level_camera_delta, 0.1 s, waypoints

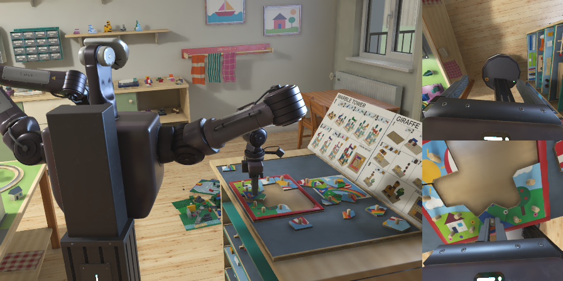R 128 616 1251, 0 100 1, -1 1 -100, 11. L -436 463 1288, 0 100 0, 100 0 -5, 110. Base. Camera 667, -1 32 95, 100 4 0

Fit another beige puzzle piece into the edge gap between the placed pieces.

R500502498500500500489 L500500500500500500500 B500500500
